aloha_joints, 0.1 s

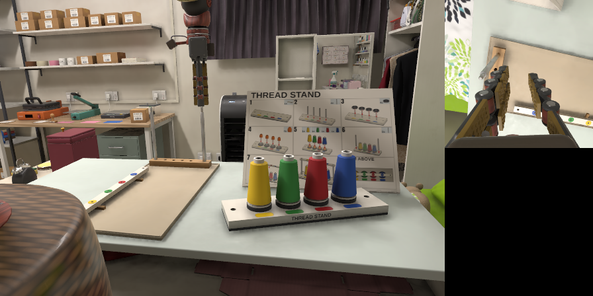R joints 9 40 17 55 0 68 69, 782 -112 1047, 0 0 -100, -98 -21 0, 28. Torso joints 260. Base. Camera -169 -351 1142, 95 18 -25, 17 -98 -3
[0.150, 0.700, 0.301, 0.958, 0.001, 1.180, 1.212, 0.21, 0.260, 0.000, 0.000, 0.000]

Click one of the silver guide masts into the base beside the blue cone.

[0.142, 0.765, 0.262, 0.883, 0.001, 1.229, 1.220, 0.21, 0.260, 0.000, 0.000, 0.000]
